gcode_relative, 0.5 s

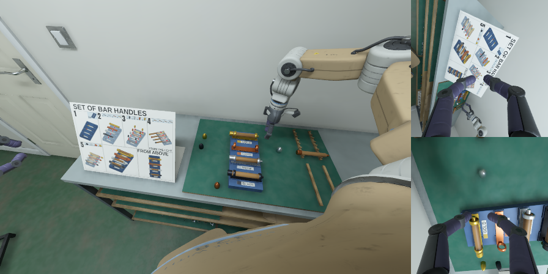R 382 -485 915, -2 -3 -100, -73 69 0, 30, tips 0 -23 146, 0 23 147. L 462 272 1130, 55 -51 -67, 77 0 64, 14, tips 0 16 146, 0 -15 147. Base. Head -26 49. Camera 89 -34 1411, 59 -29 -75, -44 -90 0

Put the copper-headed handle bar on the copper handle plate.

T1 G91 G1 X-87.2 Y-95.3 Z-3.8 A1.2 B-0.9 C6.8 S30.4
T2 G91 G1 X-0.1 Y-0.6 Z0.2 A0.0 B0.0 C0.0 S13.7
